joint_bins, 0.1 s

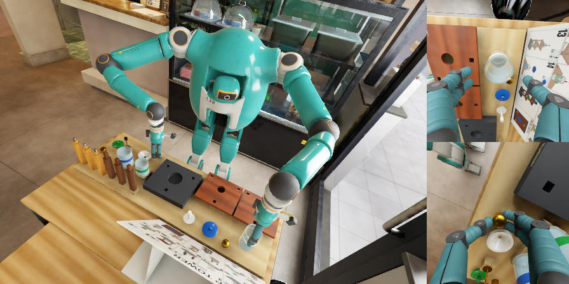R joints 53 65 -69 125 59 -77 54, 322 -224 47, 0 0 -100, 95 32 0, 16, tips 0 -16 145, 12 16 146, -12 18 146. L joints 73 45 -54 66 -107 89 20, 584 249 138, 0 -1 -100, 98 -20 0, 88, tips 0 53 146, 12 -52 147, -12 -52 147. Torso joints 468. Base. Camera 923 95 751, -74 -9 -67, -25 96 15

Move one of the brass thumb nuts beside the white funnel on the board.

126 126 126 128 122 129 129 3 128 128 128 128 128 128 128 128 128 128 128 128 128 128 128 128 178 128 128 128 128 128 128 128 128 128 128 128 128 128
